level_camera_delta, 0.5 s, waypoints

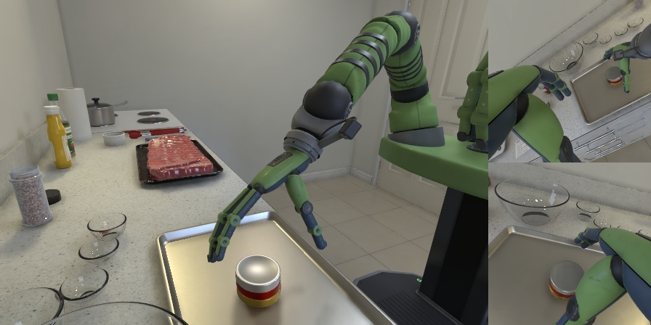R 61 265 356, 8 94 -33, -96 -2 -29, 118, tips 16 -26 142, 26 142 130, 5 148 137. L 294 58 294, 0 100 0, 92 0 39, 118, tips 15 27 141, 23 -110 144, 6 -110 144. Camera 1243, 0 33 94, 100 -1 0

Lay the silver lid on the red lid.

R495426589t500498499i499500500m500500500 L500500500500500500500
